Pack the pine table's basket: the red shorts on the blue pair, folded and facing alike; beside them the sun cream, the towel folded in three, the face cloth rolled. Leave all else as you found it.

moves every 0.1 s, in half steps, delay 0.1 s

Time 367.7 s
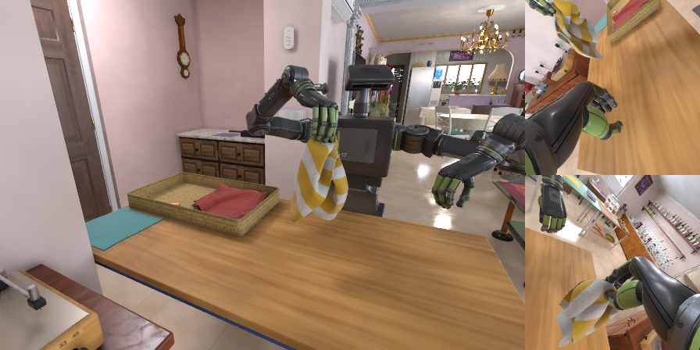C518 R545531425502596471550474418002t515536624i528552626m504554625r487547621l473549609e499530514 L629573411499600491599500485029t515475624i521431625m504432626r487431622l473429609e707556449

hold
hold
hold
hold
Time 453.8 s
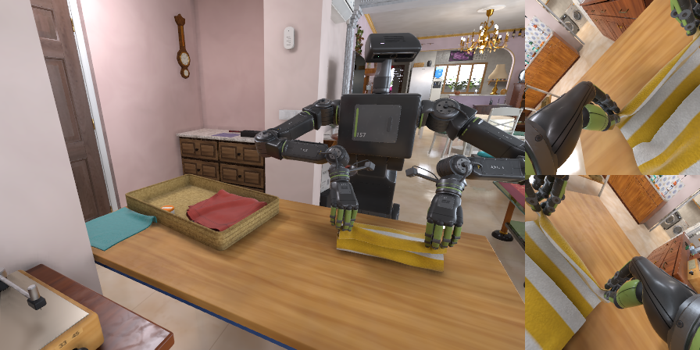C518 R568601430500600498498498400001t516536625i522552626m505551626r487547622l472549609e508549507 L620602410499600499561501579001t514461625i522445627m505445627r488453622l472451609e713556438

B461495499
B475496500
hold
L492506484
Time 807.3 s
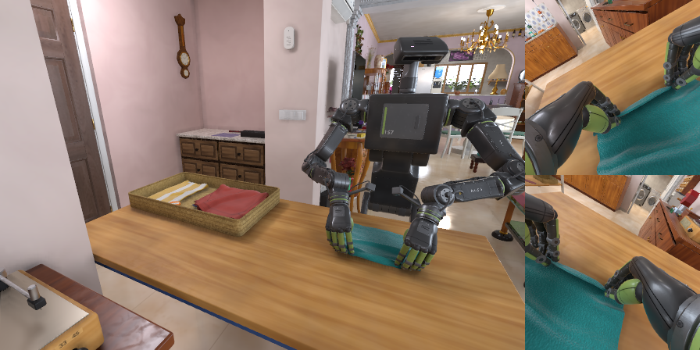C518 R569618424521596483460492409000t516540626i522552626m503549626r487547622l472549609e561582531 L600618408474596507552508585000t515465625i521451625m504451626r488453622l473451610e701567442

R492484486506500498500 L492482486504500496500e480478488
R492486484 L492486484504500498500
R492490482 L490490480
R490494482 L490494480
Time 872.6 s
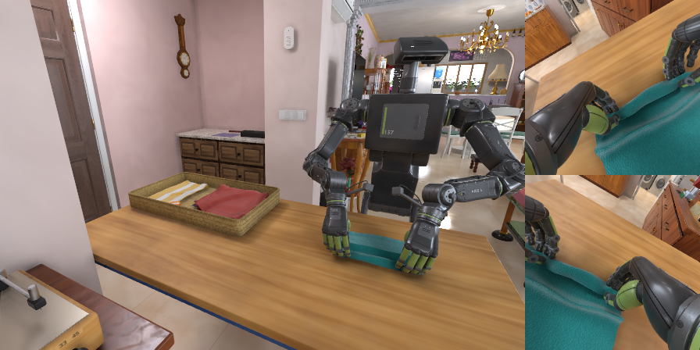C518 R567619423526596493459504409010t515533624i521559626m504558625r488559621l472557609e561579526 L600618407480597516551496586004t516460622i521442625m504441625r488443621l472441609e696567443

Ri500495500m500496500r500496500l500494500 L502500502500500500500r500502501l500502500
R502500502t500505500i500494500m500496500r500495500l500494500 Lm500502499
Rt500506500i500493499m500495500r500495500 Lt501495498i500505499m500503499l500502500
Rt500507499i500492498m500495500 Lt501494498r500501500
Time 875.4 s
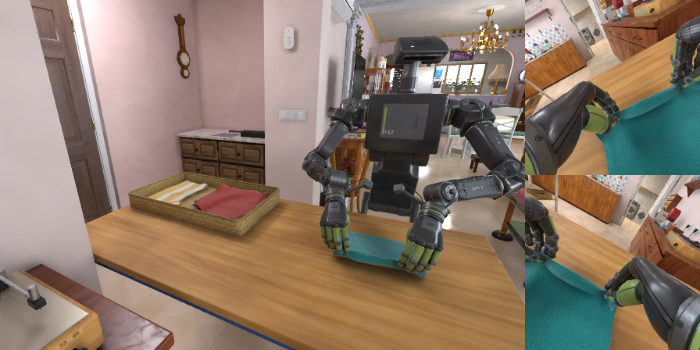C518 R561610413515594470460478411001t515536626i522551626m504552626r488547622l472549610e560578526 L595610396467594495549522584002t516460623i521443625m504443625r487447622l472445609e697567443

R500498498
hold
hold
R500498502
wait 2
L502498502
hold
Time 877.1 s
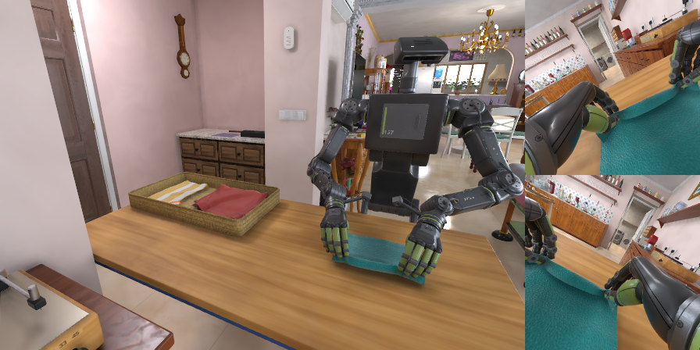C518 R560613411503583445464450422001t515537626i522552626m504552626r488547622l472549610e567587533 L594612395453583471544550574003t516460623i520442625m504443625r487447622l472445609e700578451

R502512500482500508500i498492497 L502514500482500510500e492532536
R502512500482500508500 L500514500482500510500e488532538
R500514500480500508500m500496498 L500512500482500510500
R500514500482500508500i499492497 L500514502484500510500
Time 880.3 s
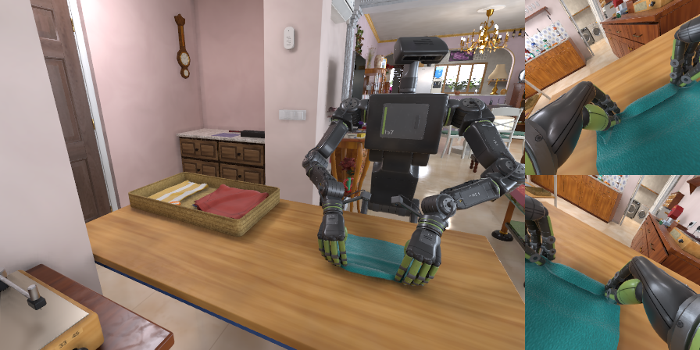C518 R559618410515595471460480411000t515540626i521550625m504550627r488547622l472549609e560575522 L593618393468595496550521584002t515463626i522446627m503447627r487453622l473451609e692566443

Rt500510496i499495498m501495497
Lm501505497
R502496502498500500500 L502496502
R504488504496500502500 L502490504498500502500
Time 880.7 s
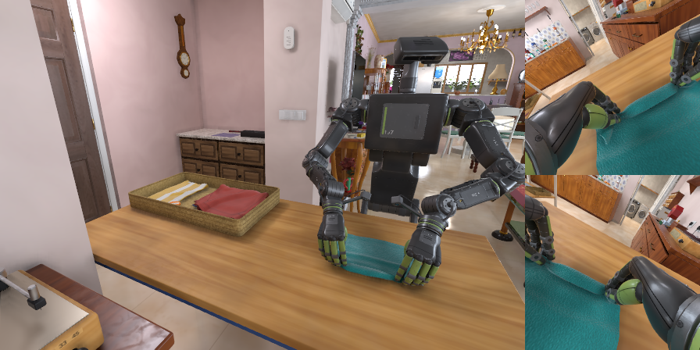C518 R559618410515595471460479411000t515541625i521549625m504549627r488547622l472549609e560575522 L593618393468595496550521584001t515463626i522446627m504447627r487453622l473451609e692566443

R504484506496500502500i500495498 L504484504496502502500
R504480506496500502500 L504480504496502502500
R504482506494500502500m500498499 L504482506494500504500
R506486510490500504500t501508498 L506488510492500506500
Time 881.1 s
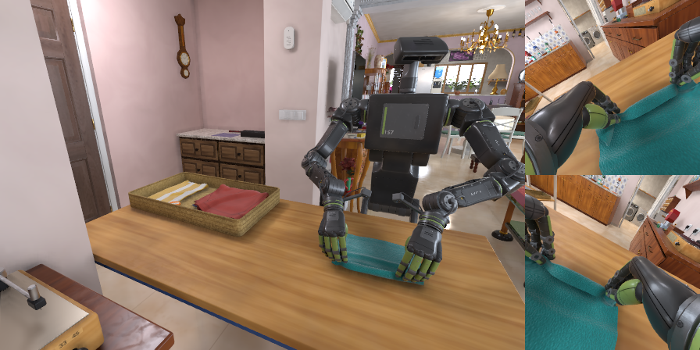C518 R560615410514594468460476412000t514542625i521550625m504547625r488547622l472549609e559576524 L593615394466594493550524583001t515462626i522446627m504447626r487453622l473451609e694566442

R508492514488500504500 L508492512490500506500e518510504
R508494516490500504500 L508490514490500506500
R508492514490500506500 L508492514490500506500
R508490514488500506500 L508494514490500506500
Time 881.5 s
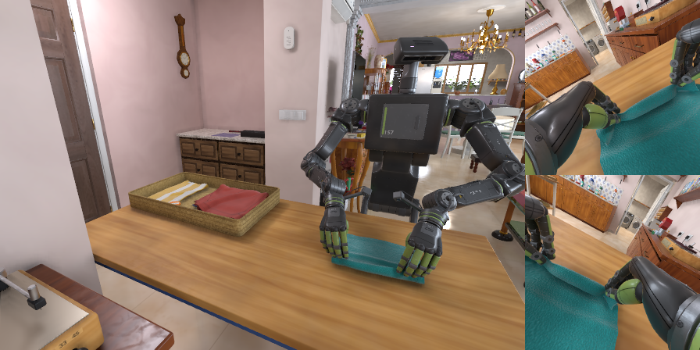C518 R561614413511592461461468414000t515542625i521550626m504547625r488547622l472549609e559579529 L595613396462592487549532581001t515462626i522446627m504447626r487453622l473451609e698568443

R510496516488500504500 L508496514490500506500
R510502516490500504500 L508502514490500506500
R508508516492500504500 L508508516490500506500
R508510516492500504500 L508510516492500506500
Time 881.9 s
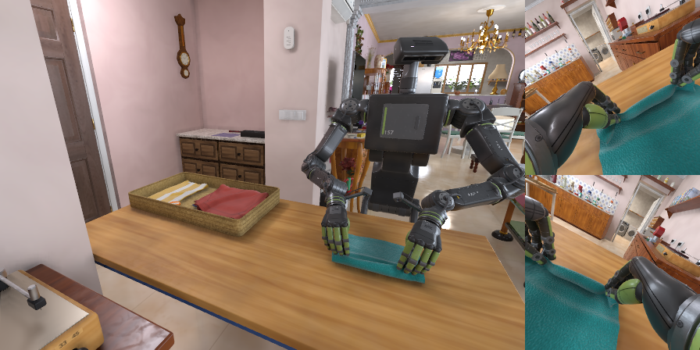C518 R562614416507589454462460417000t515542625i521550626m504547625r488547622l472549609e561583534 L596613398458589480547540579001t515462626i522446627m504447626r487453622l473451609e702572446

R508510514492500504500 L508508516492500504500
R510510514490500504500 L508508516492500504500
R508508514 L508508514494500504500
R504502508496500502500
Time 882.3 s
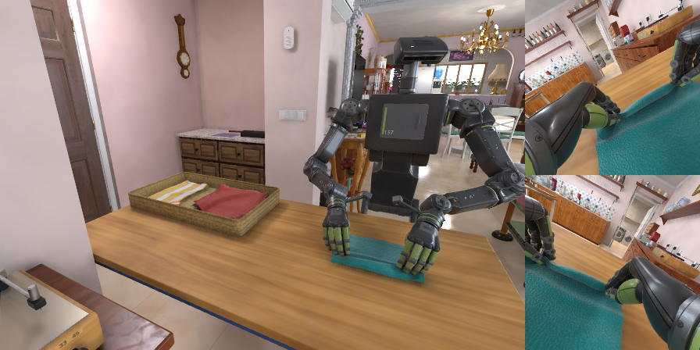C518 R564616418505586449463454419000t515542625i521550626m504547625r488547622l472549609e564587539 L597616401455586475546546576001t515462626i522446627m504447626r487453622l473451609e704577450

hold
hold
hold
hold
R502496500506500496500 L500496502504500498500t500488496m500504498
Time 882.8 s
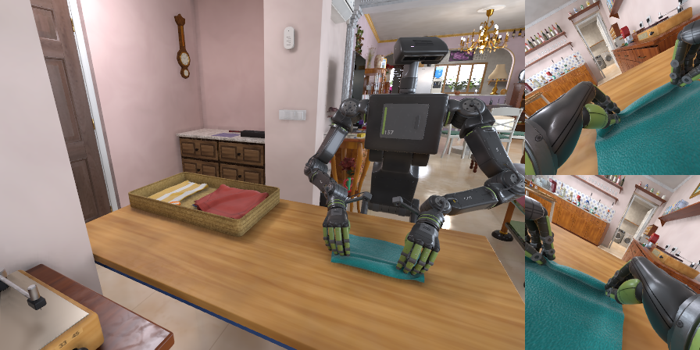C518 R564616419504585448463453420000t515542625i521550626m504547625r488547622l472549609e565588540 L598616402455586475545546576001t515462626i522446627m504447626r487453622l473451609e705578451

R500492498512500494500t501502498i500499499m500503500r499505500l499504501 L500494502508500496500t500493498i499504499m500500499r500495500l499496500
R498492498514500494500t500492500i500509501m500510501r499512501l498511501 L500494500510498494500t500504498i499493500m500491499r500490500l498489501
R500492498514500494500t501487499i501515500m499519500r499523502l500521501 L500494500512498492500t500512498i499491498m500485499r500483500l500481500
R498488496518500492500t500484500i501516500m500515500r500516500 L498490498516500490500t500514498i499484498m500486499r500483500l500482500e486466472
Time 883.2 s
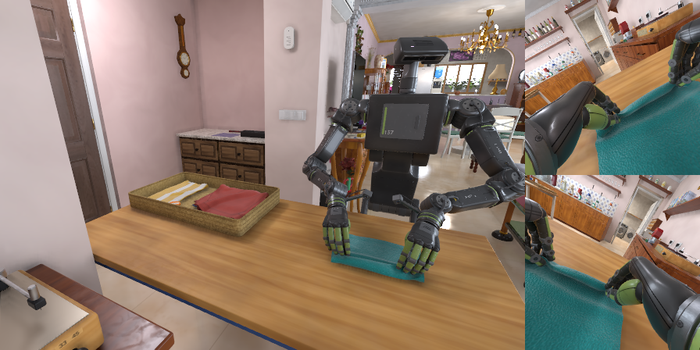C518 R564616418508588454462460417000t515541624i522552626m504550625r487551622l471553610e562585537 L598615402457588479546541579003t515463626i522446627m504444626r487449622l472447610e704576449

R496484494522500490500t500488500i499512500m500511500r501508499l501510499 L496484496522500488500t500511499i500487498l501489499
R496484494524500490500i499506500m500506500r501504498l501504499 L496482494524500486500i500492500r500493500l501494499
R496486494526500490500m500504500 L496484494524500486500t500501500i500498500
R496488490522498490500e488464456 L496488490522500488500
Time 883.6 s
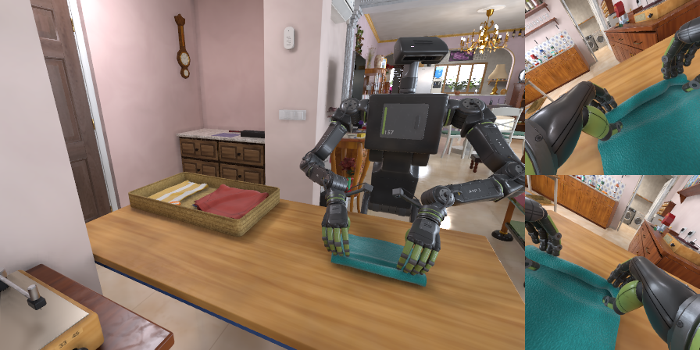C518 R563614417514594468459476412028t515525624i521569626m504567625r487567622l472570609e558579531 L597613401465594492549525584030t515476624i521431625m504431625r487432622l472430609e701568443

R496492486518498492500r500501500 L494492488518502490500
R494496486518500492500 L492496486516500490500
R494498486518500492500 L492496488516500490500
R494498486518500492500 L492496486516500490500
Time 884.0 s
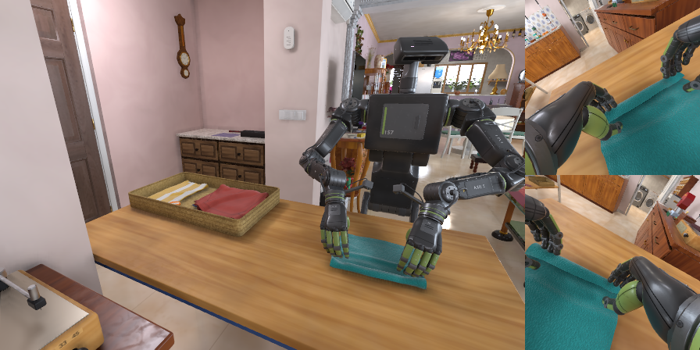C518 R562613415521596483459493409030t515524625i521569626m504569625r487570621l472571609e557573523 L596613399474596506550508586031t515476624i521431625m504431625r487430622l473428609e694562440

R494498488516500494500 L494496488516500492500
R498496492510500496500 L496496494510500496500
hold
hold
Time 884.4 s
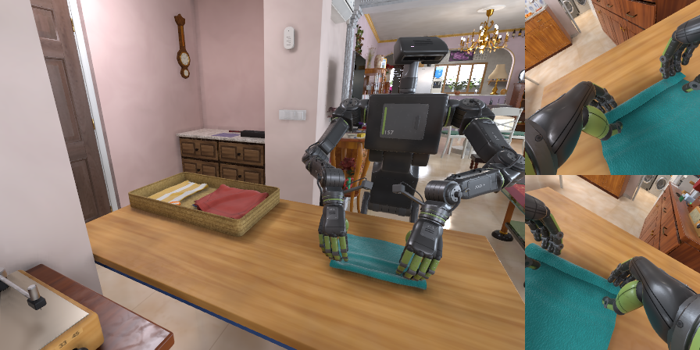C518 R561613412526596494459505409030t515524625i521569626m504569625r487570621l472571609e559568515 L594612396479596517551496586030t515476624i521431625m504431625r487430622l473428609e688558439

R500496504
hold
hold
hold
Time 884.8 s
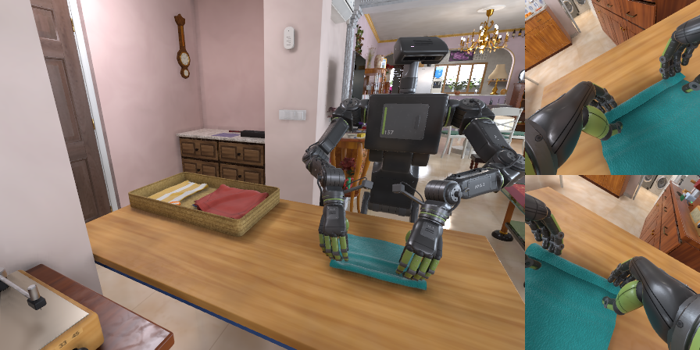C518 R561613413526596494459505409030t515524625i521569626m504569625r487570621l472571609e559568515 L594612396479596516551496586030t515476624i521431625m504431625r487430622l473428609e688559439

hold
L502498502
hold
hold
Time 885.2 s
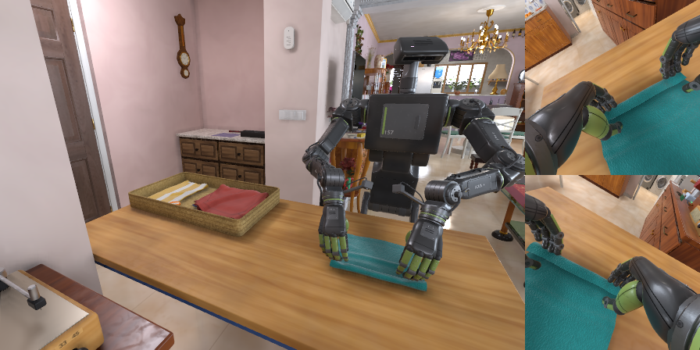C518 R561613413526596494459505409030t515524625i521569626m504569625r487570621l472571609e559568515 L594612396479596516551496586030t515476624i521431625m504431625r487430622l473428609e688559439

hold
hold
hold
hold
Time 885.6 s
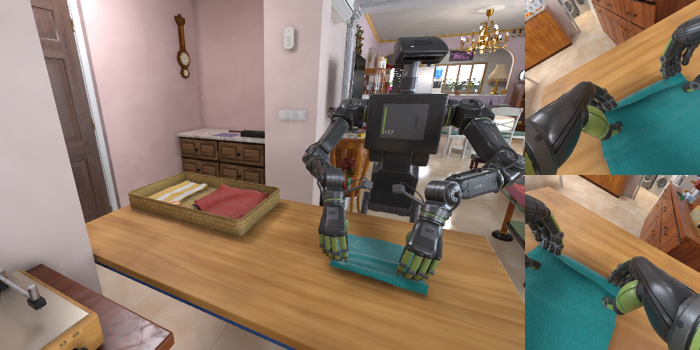C518 R561613413526596494459505409030t515524625i521569626m504569625r487570621l472571609e559568515 L594612396479596516551496586030t515476624i521431625m504431625r487430622l473428609e688559439

hold
hold
hold
R502498504
R504498508 B503500500
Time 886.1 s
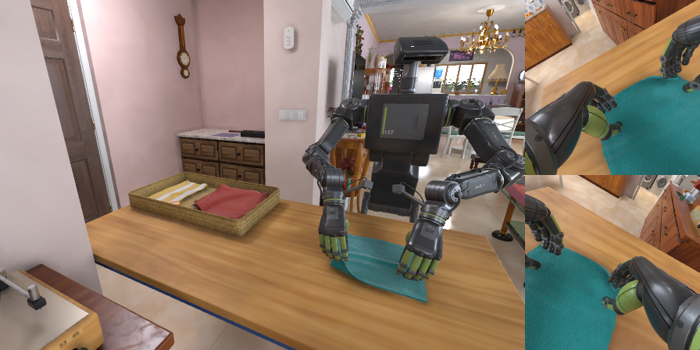C518 R561613413526596494459505409030t515524625i521569626m504569625r487570621l472571609e559568515 L594612396479596516551496586030t515476624i521431625m504431625r487430622l473428609e688559439

R508498514 B507500500
R510498516 B510500500
R512500520 B511500500
R512498524 B513500500
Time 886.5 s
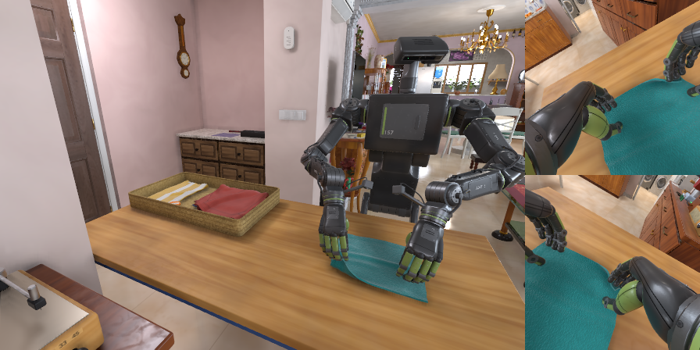C518 R561613413526596494459505409030t515524625i521569626m504569625r487570621l472571609e557569515 L593612393479596516551496586030t515476624i521431625m504431625r487430622l473428609e686559437

R514496528 B514500500
R514498528 B514500500
R514498524 B513500500
R512498522 B511500500
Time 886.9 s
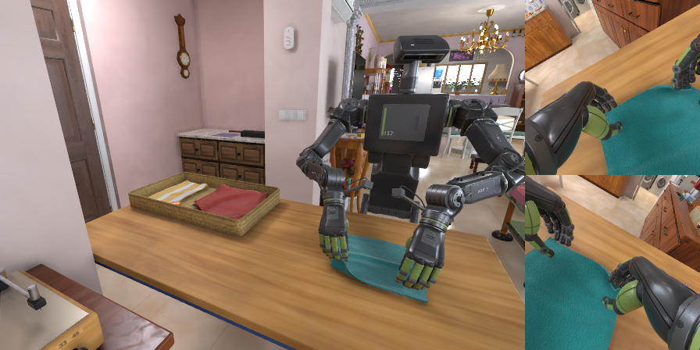C518 R561613413526596494459505409030t515524625i521569626m504569625r487570621l472571609e552572515 L590612388479596516551496586030t515476624i521431625m504431625r487430622l473428609e684559432

R510496518 B509500500
R506496514 B506500500
R504496506
hold
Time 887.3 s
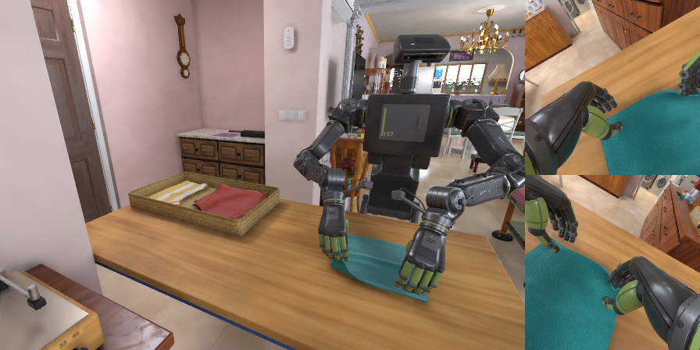C518 R561613413526596494459505409030t515524625i521569626m504569625r487570621l472571609e550573515 L588612385479596516551496586030t515476624i521431625m504431625r487430622l473428609e682559428

hold
hold
hold
R498502494492500504500t500501500i500499500m500499500r500499500 L500500500t500499500i500501500m500501500r500501500l500501500
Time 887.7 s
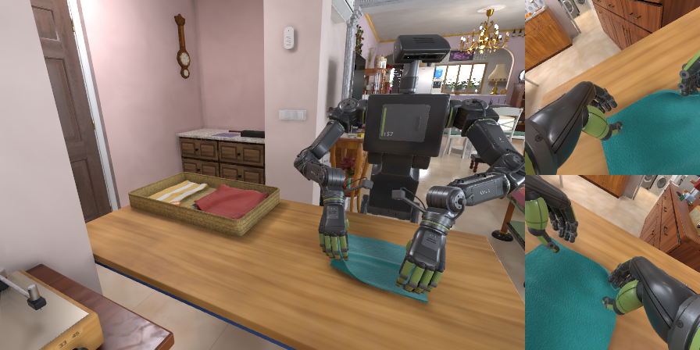C518 R561613413526596494459505409030t515524625i521569626m504569625r487570621l472571609e550573515 L589612385479596516551496586030t515476624i521431625m504431625r487430622l473428609e682559428

R496504490486500508500 L500500500t500496500
R496504488482500508500 L498502500498500500500t500500501i500499500m500499500
R496504488482500508500 L498502500t500495499i500502500m500501500
R494504488482502508500 L500502498t500501500i500501500
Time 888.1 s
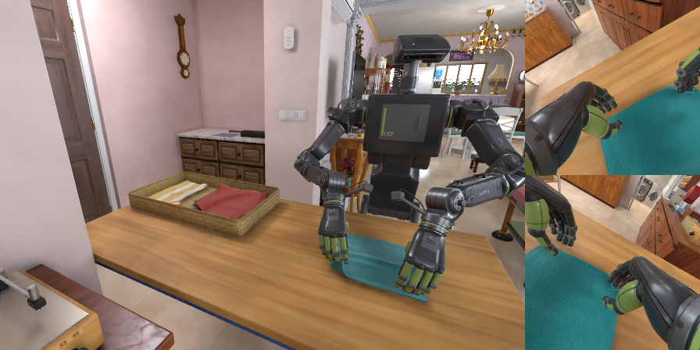C518 R560614410521596484459494409029t515525625i521568626m504568625r487569621l472571609e550575516 L588613385479597516551497586029t515474625i521431625m504431625r487431622l473429609e681559429

R496504486484502508500 L500502498498500502500i500501500m500501500
R494508482492500504500 L500506498
R492510480500500500500 L500510500498500502500
R490508480504500498500 L500512500496500502500
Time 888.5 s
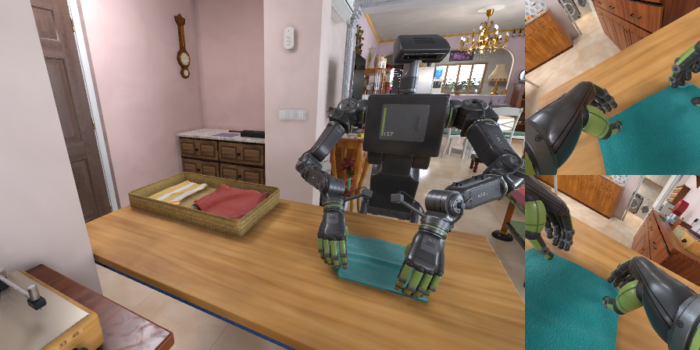C518 R558616406517596476459485410029t515525625i521568626m504568625r487569621l472571609e552577517 L587615384478597515551498586028t515474624i521432625m504432625r487431622l473429609e681559429

R492508482506500498500 L502514500
R492506486506500498500 L502510502496500502500
R496506490506500496500 L502508502
R496506490508500496500 L502508504498500502500
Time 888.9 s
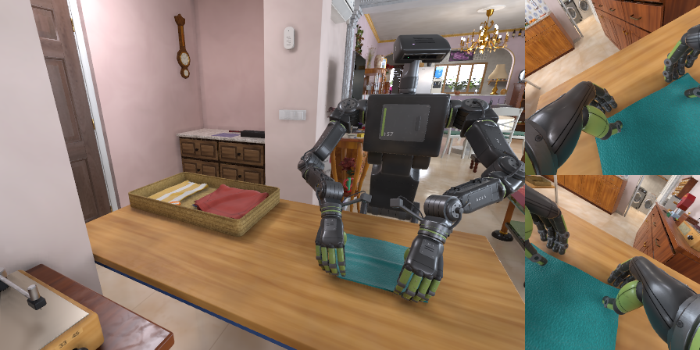C518 R556618402519596480459490409029t515525625i521568626m504568625r487569621l472571609e553575511 L587618384477597512551501586028t515474624i521432625m504432625r487431622l473429609e681561430

R494506492508500498500 L502506502498500502500
R498502496 L502502502
hold
Rt500501500
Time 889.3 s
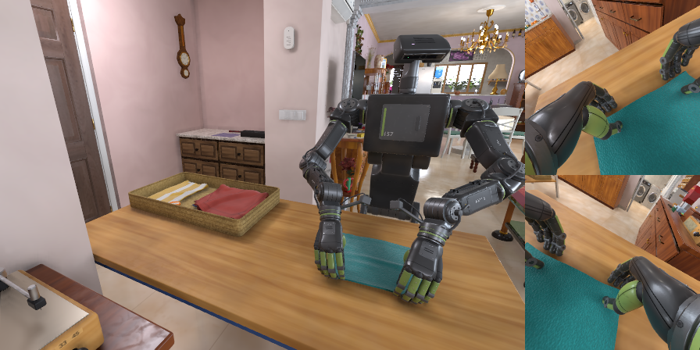C518 R555619400521597484459494409029t515525625i521568626m504568625r487569621l472571609e554573507 L587619384476596511551502586028t515475624i521432625m504432625r487432622l473429609e681562431

hold
Lr501499500
hold
Rt500506500i500494500m500495500r500495500l500495500 Lt500496500i500504500m500504500r500505500l500505500
R502498504500502498500 L504498506498500500500
R504498506i500494500m500495500l500495500 L504498508t500495500i500504500m500504500l500505500
R504498508t500505500i500494500m500495500r500495500l500495500 L504500508498498502500t500496500i500504500m500504500r500505500l500505500
R504496508498500502500t500505500i500494500m500495500l500495500 L504498508496498502500t500496500i500504500m500504500r500505500l500505500
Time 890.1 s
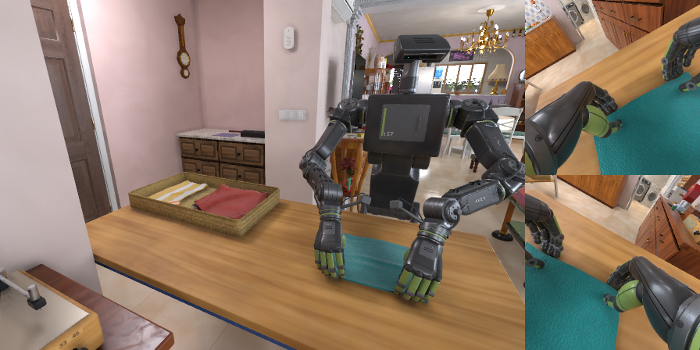C518 R556619401522596484458495409018t515530625i521563626m504564625r487564621l472567609e554573508 L588619384477597511551503586020t515471624i521436625m504436625r487436622l473433609e682562431

R504496508494500502500t500505500i500493500m500495500r500495500l500495500 L506498508494500504500t500496500i500505500m500504500r500505500l500504500
R504498508490500504500t499505500i500493500m500494500r500495500l500495500 L506498508494500504500t499496500i500505500m500505500r500505500l500504500
R506498510490500504500t499506500i500493500m500494500r500495500l500495500 L506498508494500504500t499496500i500505500r500505500l500504500
R504498510490500504500t500506500i500492499m500494500r500495500l501495500 L504498508492500504500t499496500i500505500m500505500r500505500l500504500
